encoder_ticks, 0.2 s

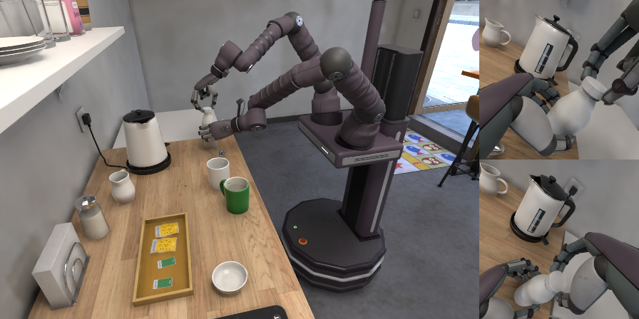R joints -27 34 1 92 -59 46 71, 691 -22 183, 1 0 -100, 99 -17 1, 25, tips -5 22 137, 25 58 140, 9 65 140, -9 37 57, -23 36 52. L joints 14 40 34 112 6 -27 27, 686 -20 94, 31 -85 -42, -94 -34 0, 51, tips 13 -11 140, 22 -76 140, 5 -77 140, -12 -73 135, -28 -77 121. Torso joints 525. Camera 776 1148 611, -16 -85 -51, -98 20 -3
1737,2430,2061,3093,1372,2569,2859,25,-5,22,137,25,58,140,9,65,140,-9,37,57,-23,36,52,2210,2499,2438,3328,2111,1736,2357,51,13,-11,140,22,-76,140,5,-77,140,-12,-73,135,-28,-77,121,525

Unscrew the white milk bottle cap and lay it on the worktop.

1765,2421,2086,3092,1393,2544,2777,14,17,54,129,22,45,135,5,46,132,-9,37,58,-23,36,51,2212,2504,2436,3327,2109,1736,2355,36,11,-52,128,20,-54,135,4,-65,137,-12,-68,134,-28,-77,121,525
